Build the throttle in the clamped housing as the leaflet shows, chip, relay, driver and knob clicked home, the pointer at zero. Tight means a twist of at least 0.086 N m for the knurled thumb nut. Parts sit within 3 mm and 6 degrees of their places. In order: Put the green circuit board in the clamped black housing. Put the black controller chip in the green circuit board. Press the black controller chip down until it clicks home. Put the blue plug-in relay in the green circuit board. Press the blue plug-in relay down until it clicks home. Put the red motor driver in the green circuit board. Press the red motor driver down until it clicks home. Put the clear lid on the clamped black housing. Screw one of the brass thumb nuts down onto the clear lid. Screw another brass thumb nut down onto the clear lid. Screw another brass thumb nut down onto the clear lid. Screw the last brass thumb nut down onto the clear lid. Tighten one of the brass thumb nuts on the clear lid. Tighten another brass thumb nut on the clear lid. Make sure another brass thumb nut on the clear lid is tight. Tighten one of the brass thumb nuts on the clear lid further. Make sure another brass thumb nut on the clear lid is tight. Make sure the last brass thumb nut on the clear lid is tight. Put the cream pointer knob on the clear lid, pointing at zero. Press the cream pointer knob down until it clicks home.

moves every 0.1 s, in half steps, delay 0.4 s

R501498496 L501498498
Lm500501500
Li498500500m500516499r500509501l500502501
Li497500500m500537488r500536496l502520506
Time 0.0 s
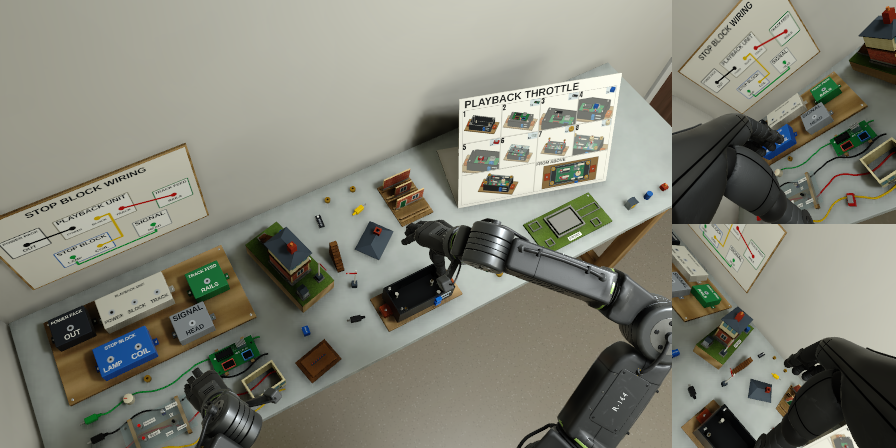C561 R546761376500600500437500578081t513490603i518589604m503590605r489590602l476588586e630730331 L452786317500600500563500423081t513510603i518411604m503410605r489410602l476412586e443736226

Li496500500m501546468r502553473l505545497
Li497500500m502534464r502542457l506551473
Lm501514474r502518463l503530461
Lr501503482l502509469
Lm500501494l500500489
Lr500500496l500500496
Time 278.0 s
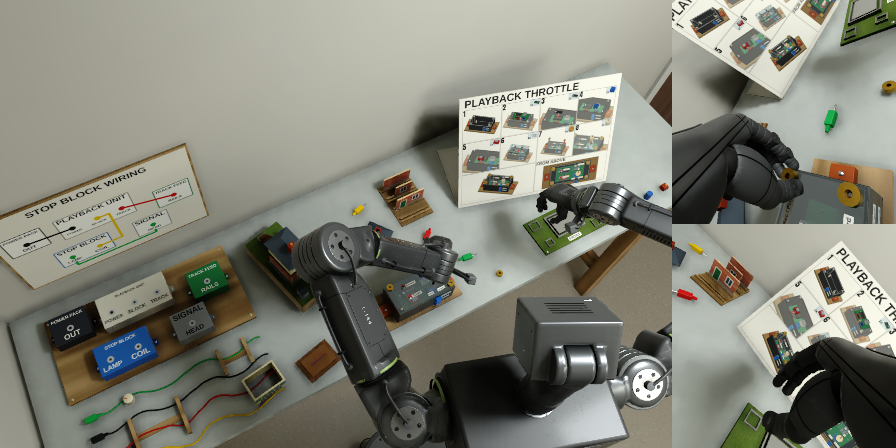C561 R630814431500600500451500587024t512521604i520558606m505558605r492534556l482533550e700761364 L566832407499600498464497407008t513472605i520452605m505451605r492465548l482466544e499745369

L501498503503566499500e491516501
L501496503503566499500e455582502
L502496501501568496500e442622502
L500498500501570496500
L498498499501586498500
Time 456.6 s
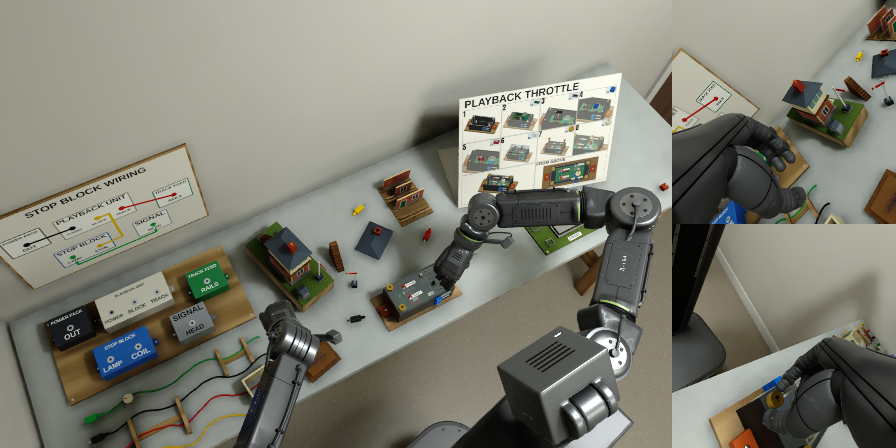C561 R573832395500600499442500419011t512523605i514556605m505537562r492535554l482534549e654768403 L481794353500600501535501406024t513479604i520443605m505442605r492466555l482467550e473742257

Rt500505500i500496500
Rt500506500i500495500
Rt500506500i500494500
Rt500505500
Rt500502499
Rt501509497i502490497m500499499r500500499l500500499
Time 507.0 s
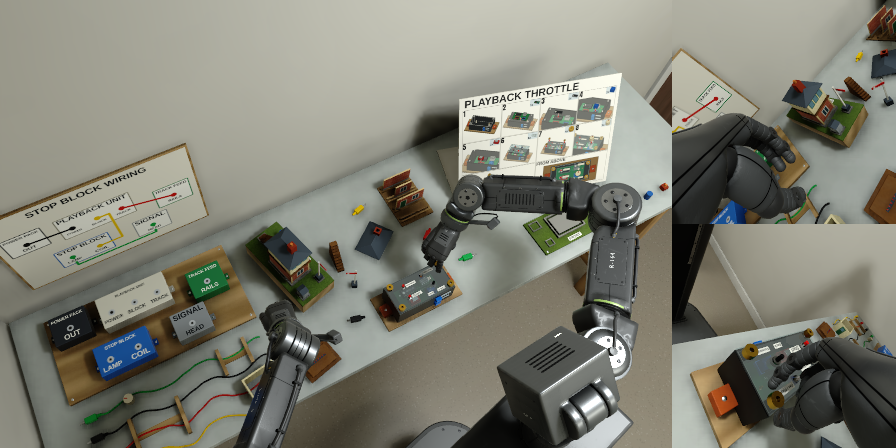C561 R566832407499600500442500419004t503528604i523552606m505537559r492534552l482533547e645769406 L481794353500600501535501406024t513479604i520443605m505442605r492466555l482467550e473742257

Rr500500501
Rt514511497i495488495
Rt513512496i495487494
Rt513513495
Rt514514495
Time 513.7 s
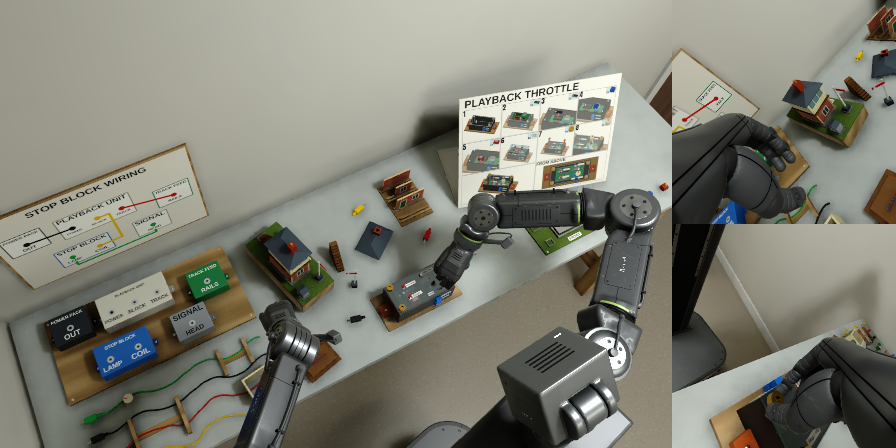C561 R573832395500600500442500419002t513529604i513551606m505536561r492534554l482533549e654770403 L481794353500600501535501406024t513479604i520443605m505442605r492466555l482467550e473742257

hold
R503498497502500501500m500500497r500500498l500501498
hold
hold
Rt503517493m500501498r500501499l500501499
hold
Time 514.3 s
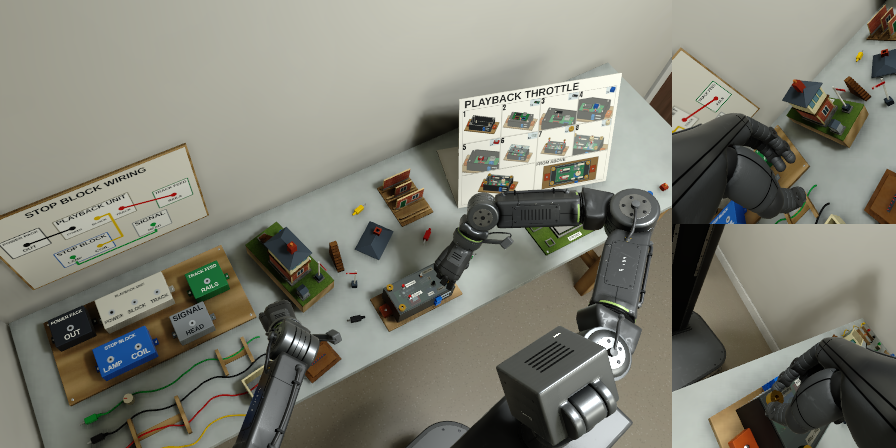C561 R572832395500600500442500419002t513530604i517551606m505537556r492533550l482533546e654770403 L481794353500600500535500406024t513479604i520443605m505442605r492466555l482467550e473742257

hold
hold
Rt503517494i499479491r500501499l500500499
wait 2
Rt502510496i499490496m500500501r500499501l500500501
Rt499496500i500504500m500500502r500499502l500500502
Rt498496500i502505500r500499503
Rt495498500i505502500m500500502l501499502
Rt492502500i508498500m500500502r500500502
Rt491505500i507495500
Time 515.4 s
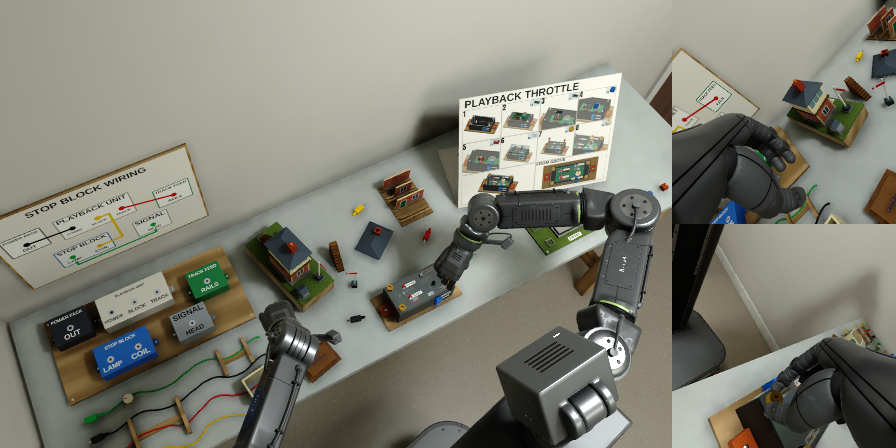C561 R572832395500600500441500419002t514529604i518551606m505538553r492535547l482535543e654770403 L481794353500600501535500406024t513479604i520443605m505442605r492466555l482467550e473742257

Rt495506500i504495500m500500502r500500501l500500501
Rt502509499i498491499r500500501
Rt510513497i492486496r500500501l500500501
Rt514516496i490483494r500500501
Rt516510497i493488495
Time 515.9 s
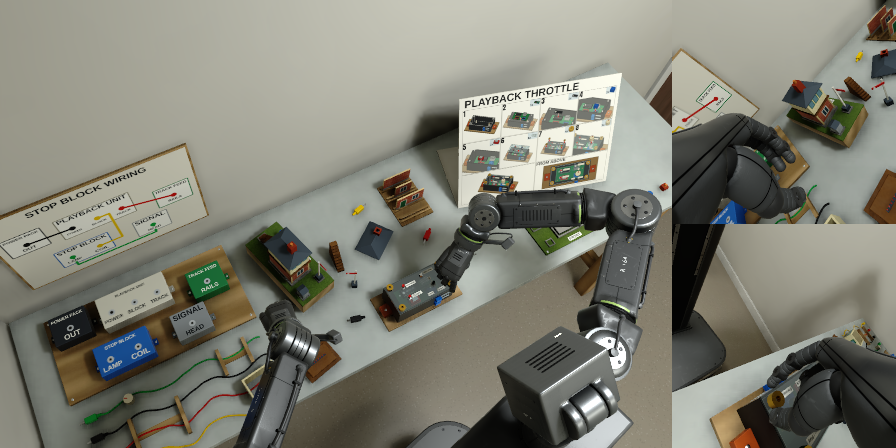C561 R573832395500600500442500419006t507527604i525553606m505538556r492534551l482534546e654770403 L481794353500600501535501406024t513479604i520443605m505442605r492466555l482467550e473742257

Ri496488495r500500501
Rt516512496i498488495m500500501
Ri495488495l500500501
Rt504512495i495489494
Rt502511495
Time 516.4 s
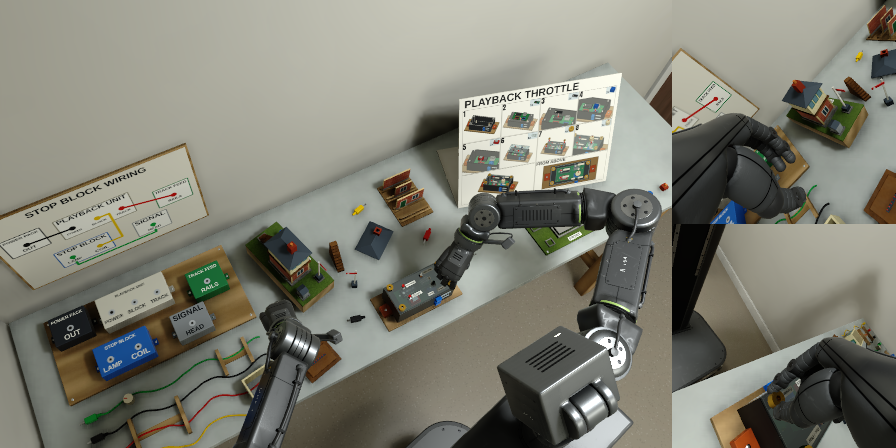C561 R573832395500600500442500419000t505532604i521547607m505538557r492534552l482534547e654770403 L481794353500600500535500406024t513479604i520443605m505442605r492466555l482467550e473742257

Rt501511495
Rt501511494i496488494
hold
Rt496511495i495491495
Rt492502499i495502500
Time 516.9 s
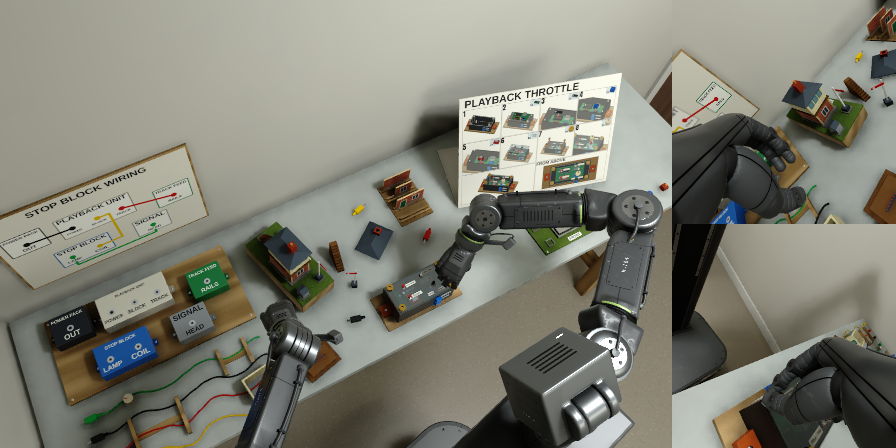C561 R573832395500600500442500419000t521535604i521543605m505538558r492534553l482534548e654770403 L481794353500600501535501406024t513479604i520443605m505442605r492466555l482467550e473742257

Rt490492501i498511502
Rt492491501i500511502
hold
Rt498497500
Rt501498500i499502500
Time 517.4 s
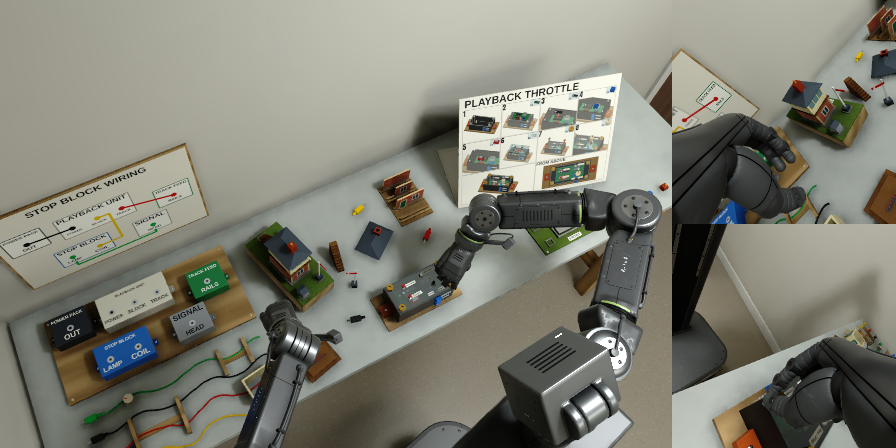C561 R574832395501600500442500419000t519535603i520544604m505538558r492534553l482534548e655770403 L481794353500600501535501406024t513479604i520443605m505442605r492466555l482467550e473742257

Rt500499500i499500500
Ri497500500m500500501
Rt500498500i494500499m500499504r500500502l500500501
hold
Rt501497500i497502499l500499502
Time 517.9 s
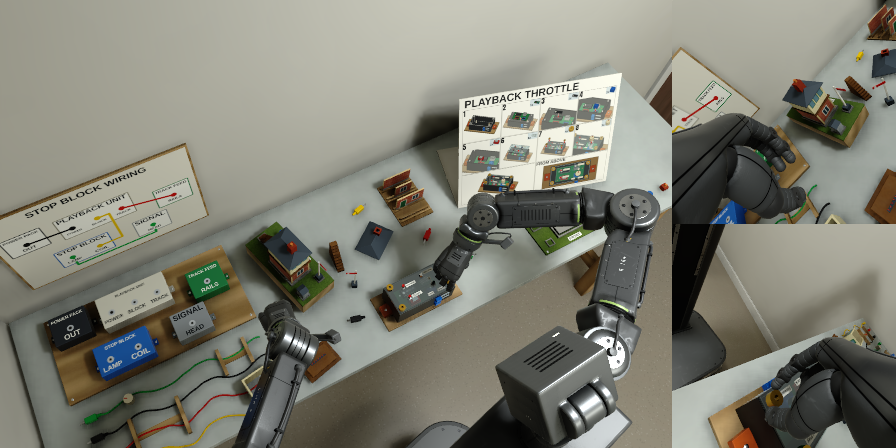C561 R572832395500600500442500419008t512526604i520555606m505538558r492534553l482534548e654770403 L481794353500600500535500406024t513479604i520443605m505442605r492466555l482467550e473742257

Rt501497501i499503500
hold
hold
hold
hold
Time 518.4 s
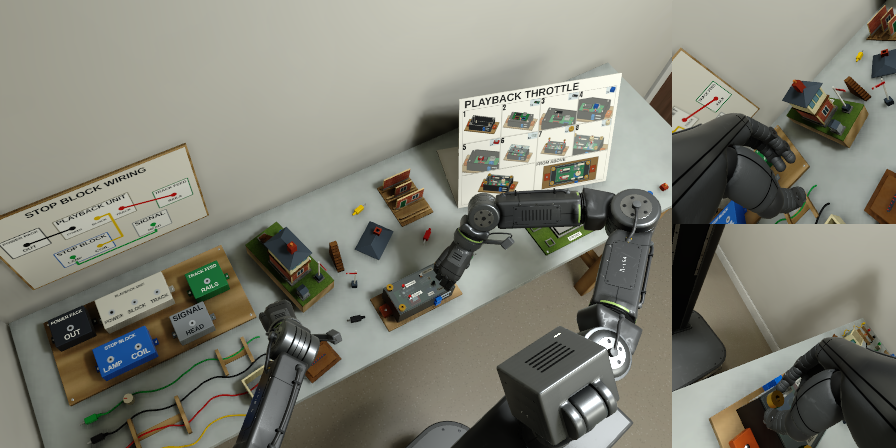C561 R573832395500600500442500419010t512523604i513556605m505536562r492534555l482533549e654770403 L481794353500600500535500406024t513479604i520443605m505442605r492466555l482467550e473742257

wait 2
R501486498e496488501
R501474498
R501462498
R499462496
R485472489500496500500
R468484481500492500500
R458494476500488500500
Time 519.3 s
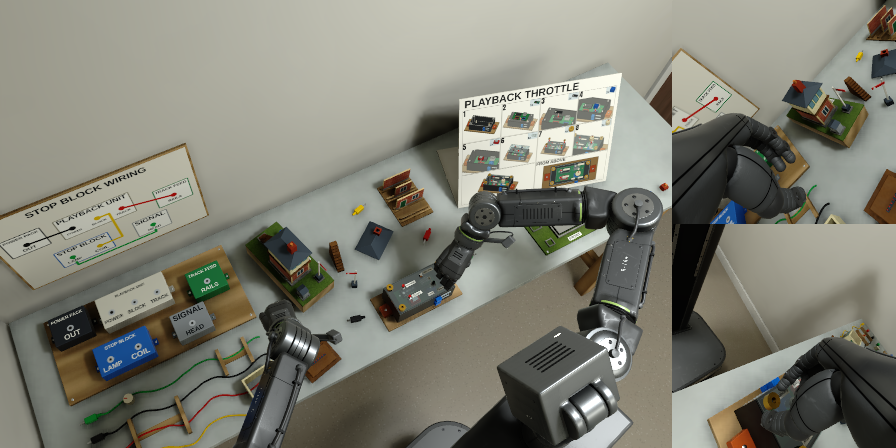C561 R573829395500600500442500419014t513521605i513558606m505537562r492534555l482533550e654768403 L481794353500600500535500406024t513479604i520443605m505442605r492466555l482467550e473742257

R452498472500488500500
R451500471500488500500
R451498471500488500500
R452498472499488502500e441492514
R453498470499488502500e439490512
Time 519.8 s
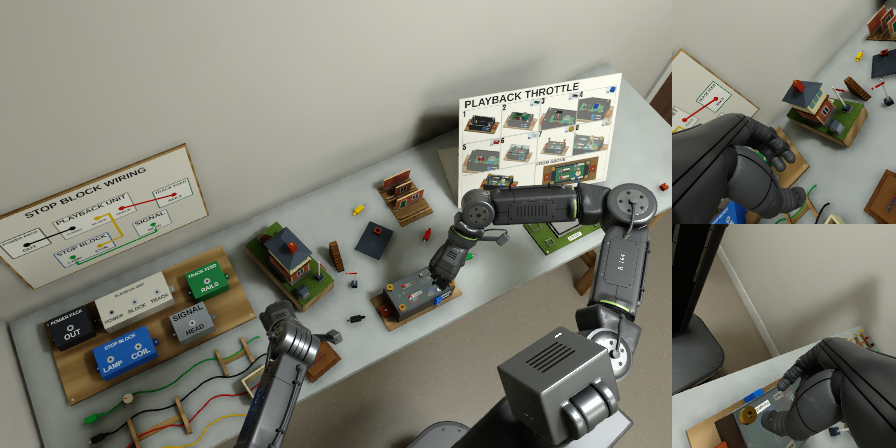C561 R568825392500600500446501416014t513521605i513558606m505537562r492534555l482533550e651766404 L481794353500600500535500406024t513479604i520443605m505442605r492466555l482467550e473742257

R452500472499488502500e440490510
R452500472500486500500
R452498472500486500500
R452498472500488500500
R451498471499488502500
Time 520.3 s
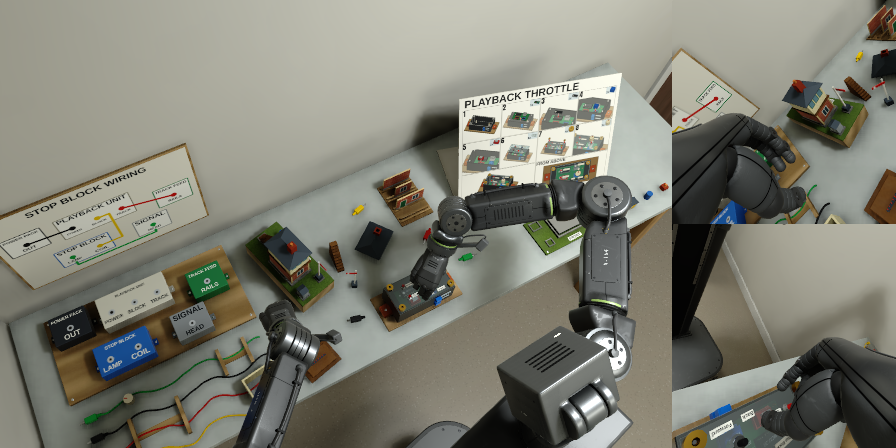C561 R557825387500600500453500412014t513521605i513558606m505537562r492534555l482533550e638765407 L481794353500600500535500406024t513479604i520443605m505442605r492466555l482467550e473742257

R454502472499488502500
R469516479
R485532489e470512501
R497538495
R501532498
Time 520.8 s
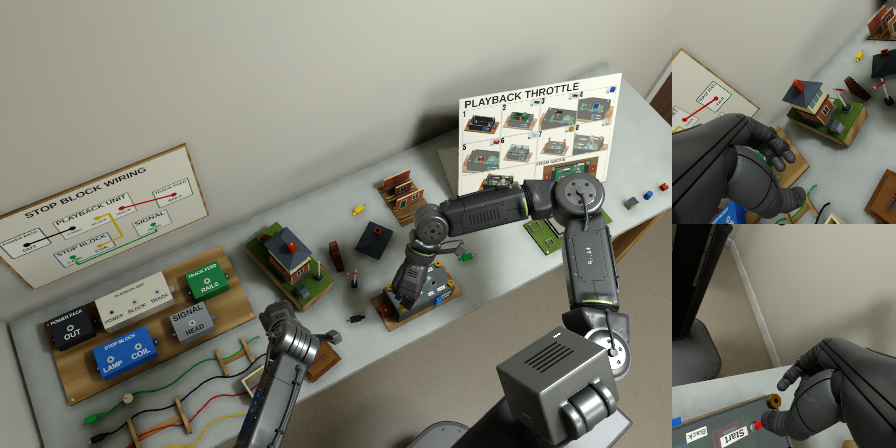C561 R546825381501600500462500408014t513521605i513558606m505537562r492534555l482533550e625764409 L481794353500600500535501406024t513479604i520443605m505442605r492466555l482467550e473742257

R503520499
hold
hold
hold
hold
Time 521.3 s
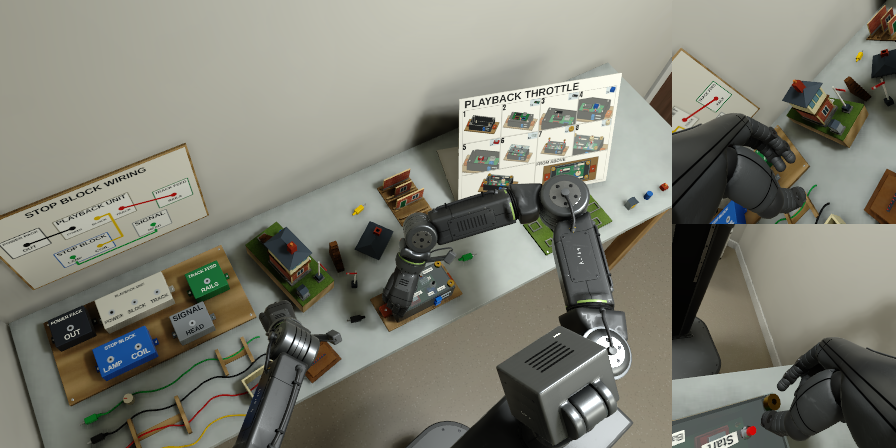C561 R543831379500600500464500407014t513521605i513558606m505537562r492534555l482533550e619766409 L481794353500600501535501406024t513479604i520443605m505442605r492466555l482467550e473742257

R504498501
hold
R504498501
hold
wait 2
Rt500507500i500495500
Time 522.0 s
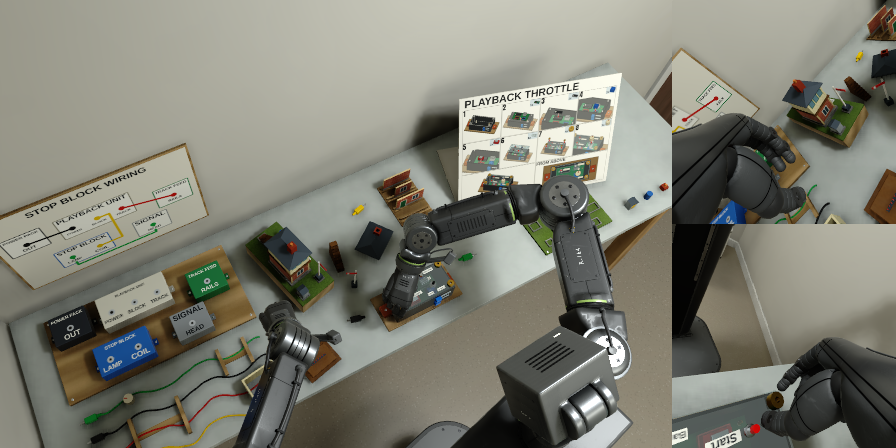C561 R543832380500600500464500407014t513521605i513558606m505537562r492534555l482533550e619767409 L481794353500600501535501406024t513479604i520443605m505442605r492466555l482467550e473742257

hold
Rt500507500i500494500
Rt500506500i500494500
Rt500506500i500499500
Rt500505498i501494498
Rt501512495i502488495m500500498r499500499l501500498
Rt502517493i503481493m500500497r500500497
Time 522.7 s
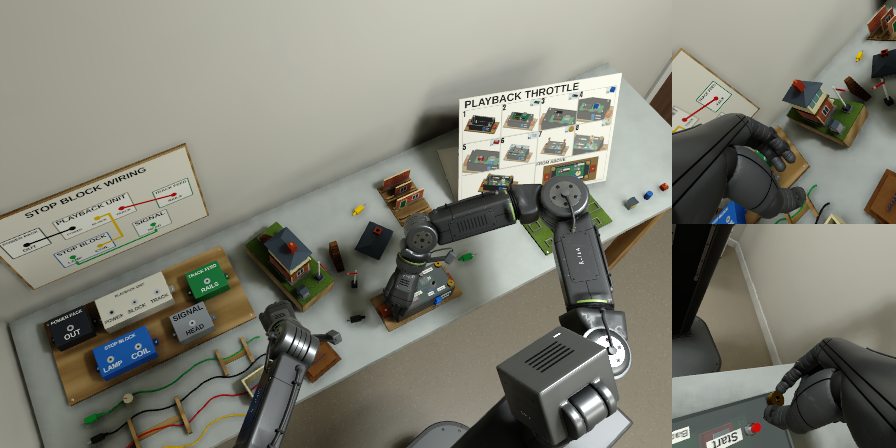C561 R544832380500600500464500407006t513526605i513554606m505537562r492534555l482533550e620767409 L481794353500600501535501406024t513479604i520443605m505442605r492466555l482467550e473742257

Rt502518493i503481493
Rm500500497r500500498l501500498
Rr500500498
Rm500500497r500500498l500500498
hold
Rm500500497r500500498l500500498
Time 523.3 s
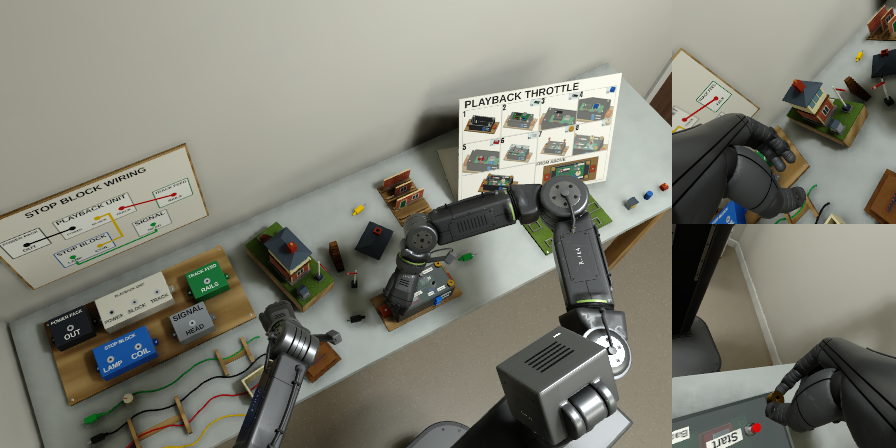C561 R543832380500600500464500407002t513529605i513551605m505537560r492534553l482533548e620767409 L481794353500600501535500406024t513479604i520443605m505442605r492466555l482467550e473742257

hold
Rm500500498r500500498l500501498
hold
Rt501518493m500501498r499501499
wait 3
Rr500501499l500501499
hold
hold
Rt501510497i502490497m500500501r500499501l500499501
Rt500496500i500504500m500500502r500499502l500499502
Rt499495500i501505500r500499503
Rt495497500i504503500m500500502l501500502
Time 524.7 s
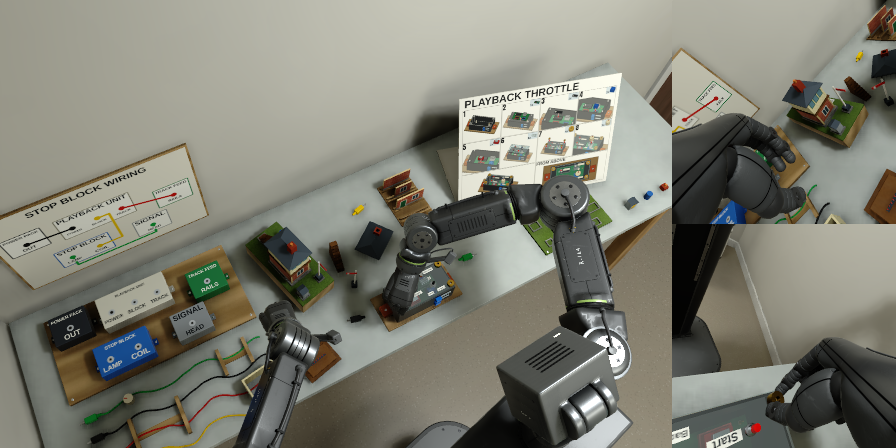C561 R544832380500600500464500407003t513529605i513552606m506538553r492535547l482534543e620767409 L481794353500600501535501406024t513479604i520443605m505442605r492466555l482467550e473742257

Rt491501500i508499500m500500502r500500502
Rt490504500i510496500l501500502
Rt493506500i506494500m500500502r500500501
Rt502509499i500491498r500500501
Rt510515498i494485496r500500501
Rt514517496i494483494
Rt515511497i495488495
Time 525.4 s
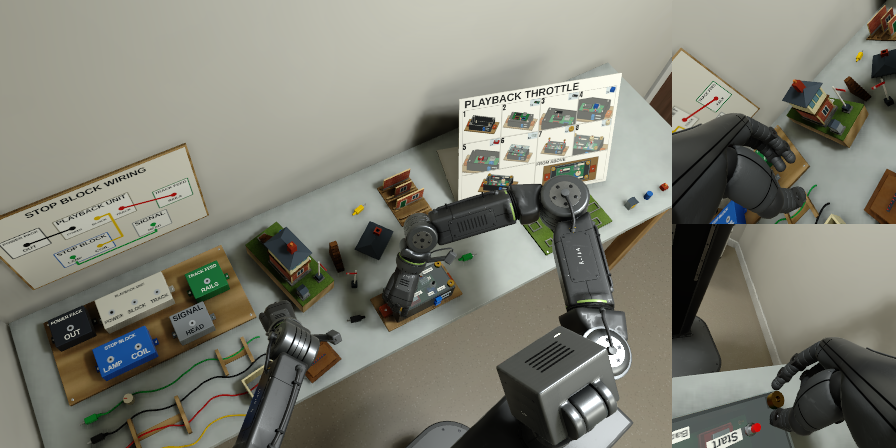C561 R544832380500600500464500407007t506526605i519555606m506538556r492534551l482534546e620767409 L481794353500600501535501406024t513479604i520443605m505442605r492466555l482467550e473742257

Ri495488495
Rt514512496i495487494r500500501
Rt514514495i497487494m500500501l500500501
Rt514515495i497486494
Rt514516494i497485493
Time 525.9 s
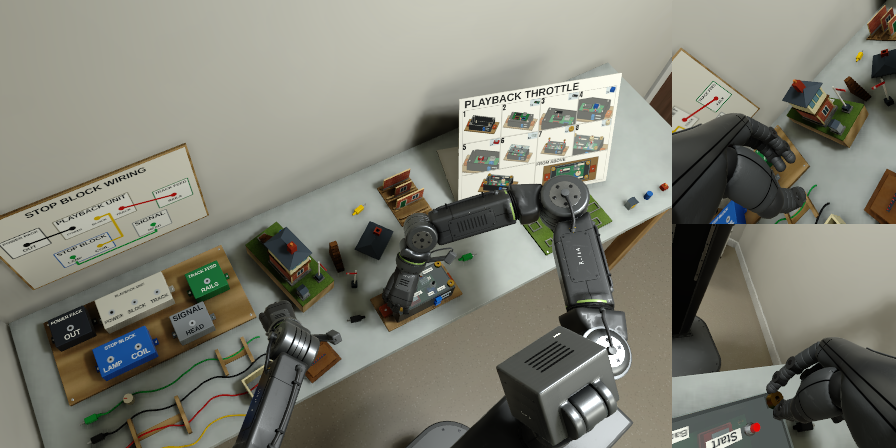C561 R543832380500600500464500407000t506533605i522547606m506538557r492534552l482534547e620767409 L481794353500600501535501406024t513479604i520443605m505442605r492466555l482467550e473742257

R502500501500500500500t514517493
R500500500t514518493
hold
Rt505497501i497503500
Rt504494501i498506500
Ri499505500
Rt500497500i502502500
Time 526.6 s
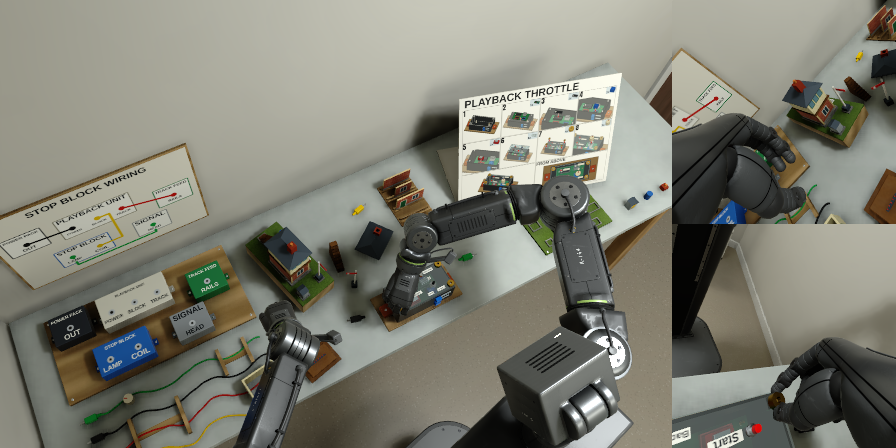C561 R544832380500600500465500406000t505532604i518549606m506538558r492534553l482534548e619767409 L481794353500600501535501406024t513479604i520443605m505442605r492466555l482467550e473742257

Rt496501500i506499500
Rt493503500i507497500
R503498499t493504500i506496500
Rt499507499i501493499
Rt508513498i496488497
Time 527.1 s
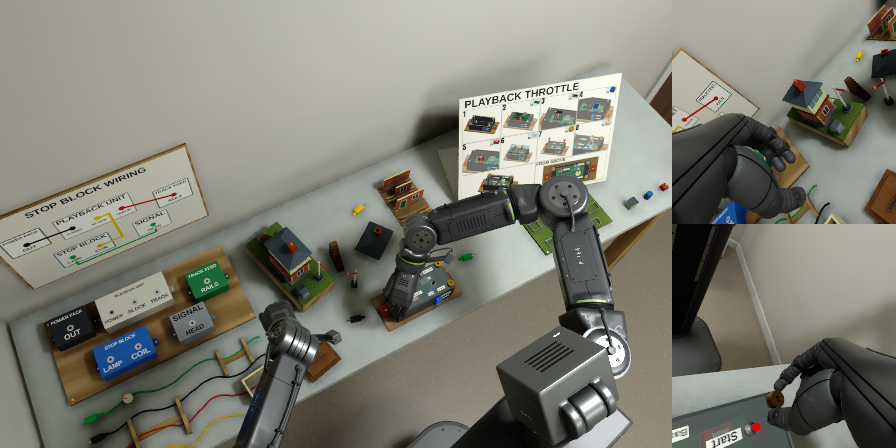C561 R543832380500600500465500406008t508526605i517555606m506538558r492534553l482534548e619767409 L481794353500600501535500406024t513479604i520443605m505442605r492466555l482467550e473742257

Rt514517496i494483494
Rt516511497i495487495
hold
hold
Rt513513496
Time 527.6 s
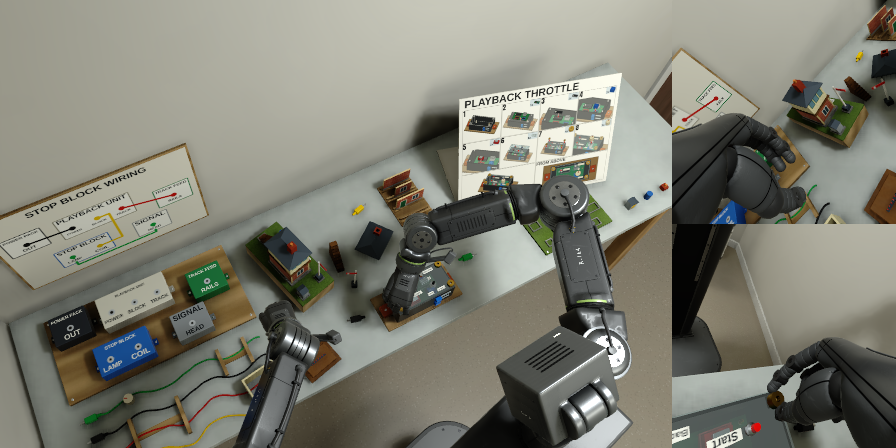C561 R544832380500600500465500406000t504533605i522548605m506538558r492534553l482534548e620767409 L481794353500600501535501406024t513479604i520443605m505442605r492466555l482467550e473742257

Ri496487494
Rt513514496i496486494
Rt513515495
hold
Rt514515494
Rt510517493i498484492
Rt507510497i498491496
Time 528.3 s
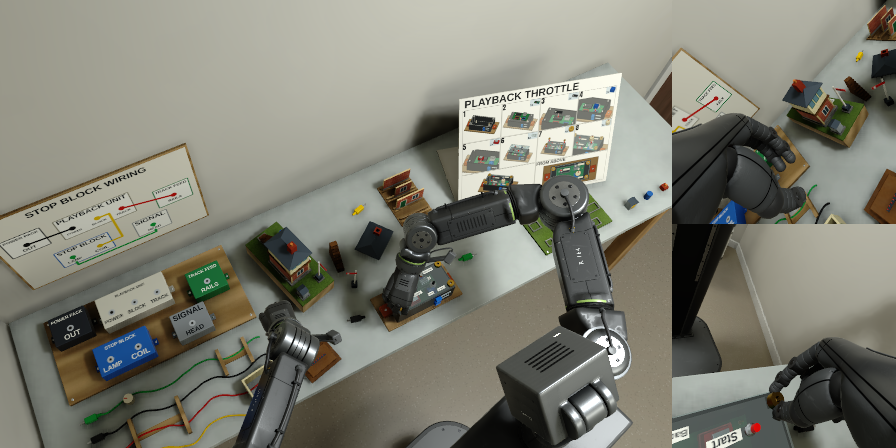C561 R544832380500600500465500406000t505532605i519549606m506538558r492534553l482534548e619767409 L481794353500600501535501406024t513479604i520443605m505442605r492466555l482467550e473742257

Rt502499500i499502499
Rt501494501i500506500
Rt503494501i500505500
Rt504495500i498504500
Rt505497500i495503500
Rt506498500i495502500
Rt499500500i500499500
Rt501499500i499499500m500499503r500500501l500500501
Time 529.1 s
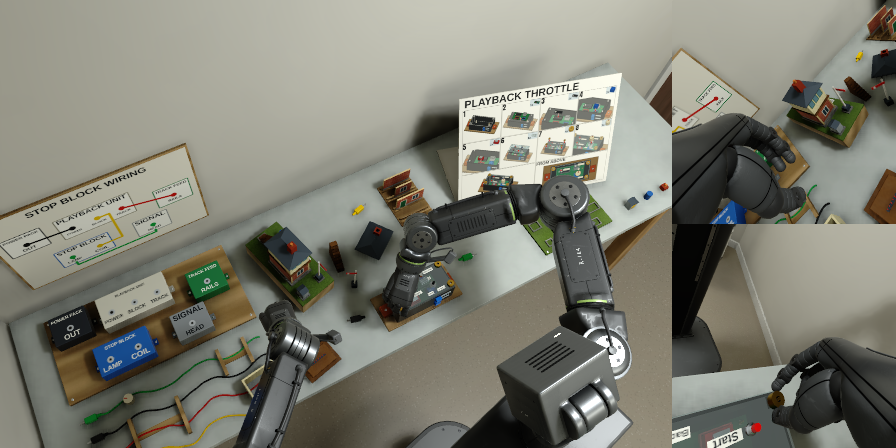C561 R544832380500600500465500406004t505529604i519553605m506538558r492534553l482534548e620767409 L481794353500600501535501406024t513479604i520443605m505442605r492466555l482467550e473742257

Rt502499500i498499500m500499504r500500502
Rl500500501 Lt500502500i500498500m500499500
R504486499 L489504494500498500500t500506500i500494500m500495500
R506466502 L474510489500494500500m500495500
R517448512500508500500l500499501 L451520482500488500500e490530484
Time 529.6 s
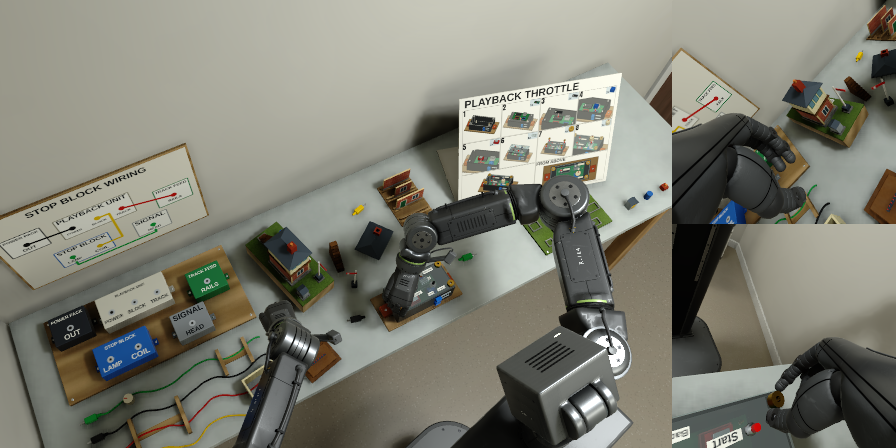C561 R544832380500600500465500406009t510525604i515555605m506537559r492534553l482534548e620767409 L481794353500600501535501406024t513479604i520443605m505442605r492466555l482467550e473742257

R533436528500520500500 L432528476500484500500t500501500e487542477
R550434541502534501500 L413536471500478500500
R562438550502544501500e599474486 L397542468500472500500
R564448550500542500500e594482484 L383548464499464502500e490548480
R557458546500534500500e577490483 L375550459499458502500
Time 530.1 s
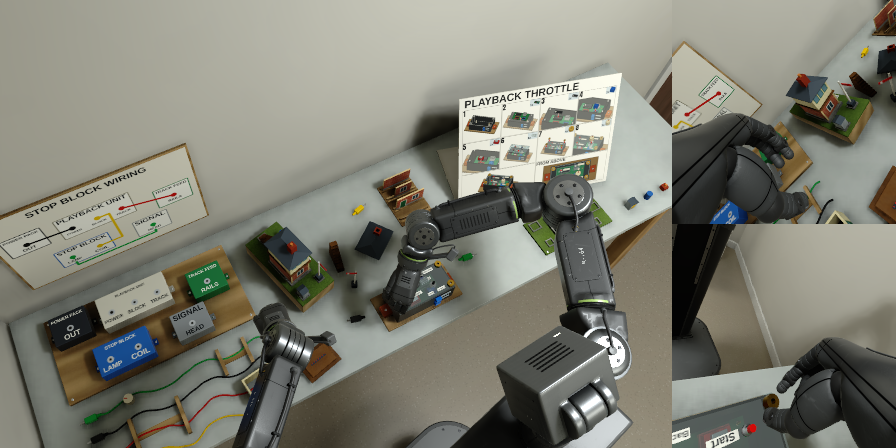C561 R544827380500600500464500407009t513524604i513555605m506537562r492534555l482533549e622765409 L477795352500600500538500407034t512484604i520437605m505437605r492466555l482467550e472744255

R538472531501522498500 L367554456499454502500
L363556455499452502500
R509494505 L363556457499452502500
L364554458499452502500e490534518
L366554458499452502500
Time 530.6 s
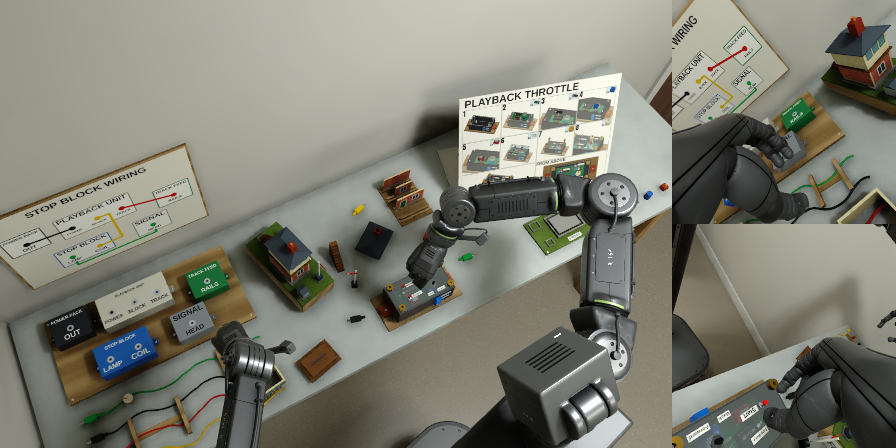C561 R556815390500600500440500420009t513524604i513555605m506537562r492534555l482533550e641761406 L455804345500600500557500418035t512484604i520437605m505437605r492466555l482467550e470754250

L366554458499452502500
L371552458499456502500
L378548460499462502500
L393542467501468503500
L406536471501474503500
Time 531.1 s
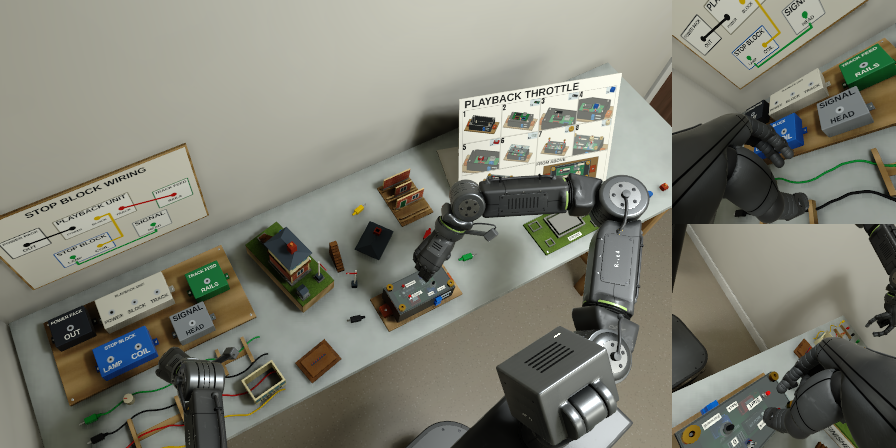C561 R558814392500600501436501423009t513524604i513555605m506537562r492534555l482533550e644761405 L426816337501600500581499441035t512484604i520437605m505437605r492466555l482467550e468761251

L425528478501480503500
L443522481499486504500
L464514488
L483506494499496502500
hold
